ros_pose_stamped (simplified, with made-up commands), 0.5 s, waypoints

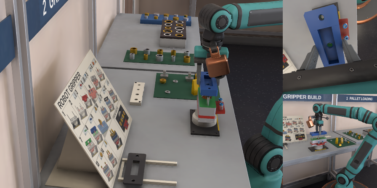R 351 103 165, 0 0 -100, -99 17 0, 56. Camera 729 1506 798, -9 -90 -43, -100 9 3
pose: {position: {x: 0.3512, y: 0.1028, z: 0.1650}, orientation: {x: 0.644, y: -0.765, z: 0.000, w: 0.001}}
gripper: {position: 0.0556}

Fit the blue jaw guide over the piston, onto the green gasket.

pose: {position: {x: 0.3512, y: 0.1028, z: 0.1610}, orientation: {x: 0.645, y: -0.764, z: 0.000, w: 0.001}}
gripper: {position: 0.0456}
